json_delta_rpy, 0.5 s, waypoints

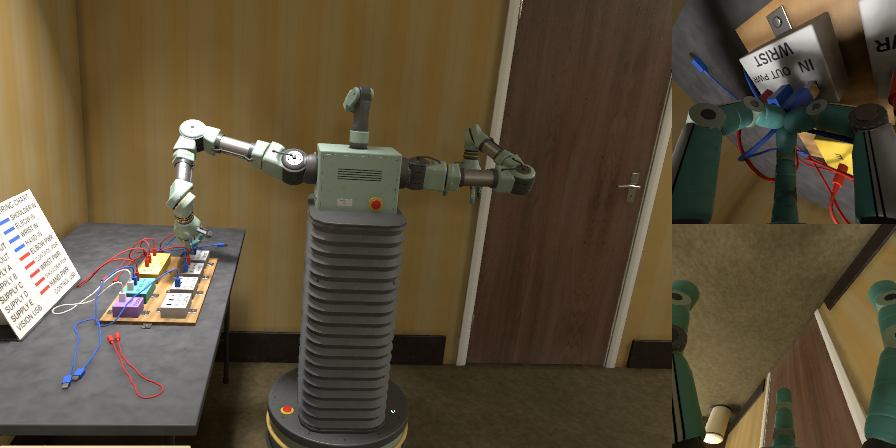R 232 -474 273, 0 0 -100, 100 0 0, 142, tips 0 -82 147, 71 41 147, -71 41 147. L 35 562 88, 56 -5 -83, -83 -5 -56, 1, tips 0 9 130, 8 -2 133, -8 -2 133. Base. Camera -1808 252 719, 96 -10 -27, -9 -99 7

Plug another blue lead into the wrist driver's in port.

{"right": {"position": {"x": -0.7, "y": 0.6, "z": 0.5}}, "left": {"position": {"x": -12.6, "y": -3.6, "z": -3.5}, "rotation": {"roll": 4.3, "pitch": 6.5, "yaw": 0.4}, "grip": 0.00, "thumb": {"thumb_x": 0.0, "thumb_y": -2.1, "thumb_z": -1.3}, "index": {"index_x": -12.9, "index_y": 4.7, "index_z": -8.9}, "middle": {"middle_x": 12.8, "middle_y": 4.7, "middle_z": -8.8}}, "base": {"forward": -0.1, "left": -0.1, "turn_left": 0.0}}
